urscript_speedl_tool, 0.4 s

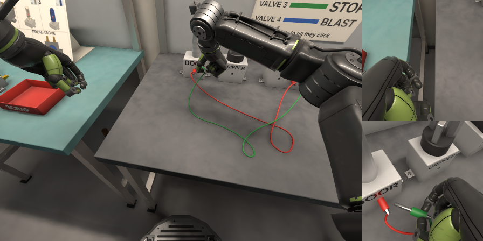R 86 313 507, -33 92 22, 89 23 38, 2, tips 18 35 106, 18 58 107, 7 45 62, -10 43 55, -22 42 50. L -247 239 299, 42 88 -24, 22 -35 -91, 13, tips 17 -27 106, 17 -66 108, 6 -43 74, -10 -41 66, -22 -39 59. Base. Head 0 49. Camera 392, 0 76 65, 100 0 0

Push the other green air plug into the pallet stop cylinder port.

speedl(in_tool([-0.021, 0.069, -0.028, 0.10, 0.04, 0.22]), a=5) # right
rq_move(255) # right
set_thumb([0.000, 0.000, 0.000]) # right
set_index([0.000, 0.000, 0.000]) # right
set_middle([0.000, 0.000, 0.000]) # right
set_ring([0.000, 0.000, 0.000]) # right
set_little([0.000, 0.000, 0.000]) # right
speedl(in_tool([0.000, 0.000, 0.000, 0.00, 0.00, 0.00]), a=5) # left
rq_move(221) # left
set_thumb([0.000, 0.000, 0.000]) # left
set_index([0.000, 0.000, 0.000]) # left
set_middle([0.000, 0.000, 0.000]) # left
set_ring([0.000, 0.000, 0.000]) # left
set_little([0.000, 0.000, 0.000]) # left
set_base([0.000, 0.000, 0.000])
set_head([0.00, 0.00])
